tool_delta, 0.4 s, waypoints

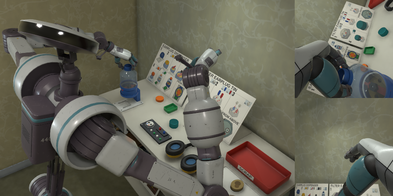R 228 632 1180, -13 55 83, 80 -43 41, 119, tips 21 -14 152, 30 130 154, 6 130 155. L -127 908 1621, 17 92 35, -98 13 13, 44, tips 22 -26 153, 34 -90 155, 9 -90 154. Camera 1193, 0 58 82, 100 0 0

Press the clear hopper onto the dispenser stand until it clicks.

R500500500t500500500i500500500 L507503516500500500485t503463488i497519495m499517494
